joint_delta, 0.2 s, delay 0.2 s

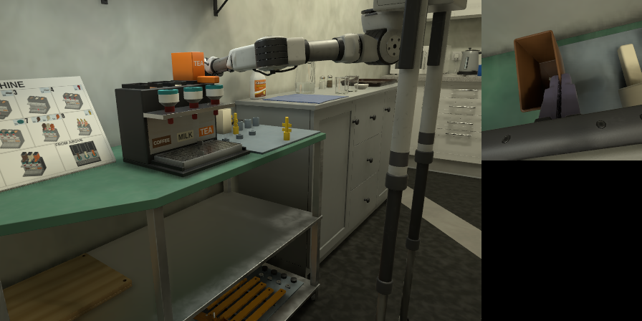R joints -61 89 97 83 110 47 -32, 933 192 903, 64 0 -77, 1 -100 1, 3. Torso joints 649. Base. Camera -147 1172 1103, 61 -74 -27, -78 -63 -3

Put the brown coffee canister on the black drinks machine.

R472533480557491532468498 B500500500
